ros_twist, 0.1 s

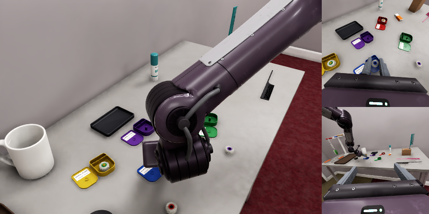R 327 -64 218, 39 91 -13, 91 -41 -12, 110. L 413 530 42, 73 -6 -68, -9 -100 0, 21. Camera -5 635 477, 79 -17 -59, -20 -98 1

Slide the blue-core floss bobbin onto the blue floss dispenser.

right_twist: {linear: {x: 0.000, y: 0.000, z: 0.000}, angular: {x: 0.00, y: 0.00, z: 0.00}}
right_gripper: {position: 0.110}
left_twist: {linear: {x: 0.000, y: 0.000, z: 0.000}, angular: {x: 0.00, y: 0.00, z: 0.00}}
left_gripper: {position: 0.019}
